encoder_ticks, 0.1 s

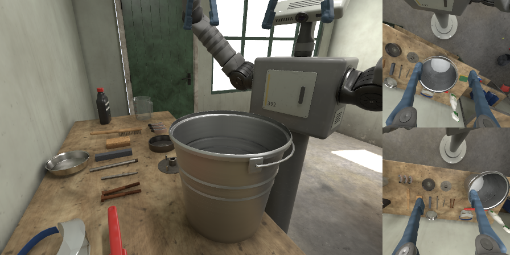R joints 152 38 -101 88 -113 163 168, 353 -213 513, 1 0 -100, 4 100 0, 124. L joints 145 26 -90 91 -94 144 -164, 331 88 491, 0 0 -100, 4 100 0, 124. Camera 846 324 426, -60 -72 -36, -76 64 -1
3781,2482,902,3054,761,3901,3954,124,3703,2348,1026,3079,975,3687,179,124

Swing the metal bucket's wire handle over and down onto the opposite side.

3697,2482,1041,3127,764,3846,4021,84,3732,2422,987,3114,951,3722,199,124
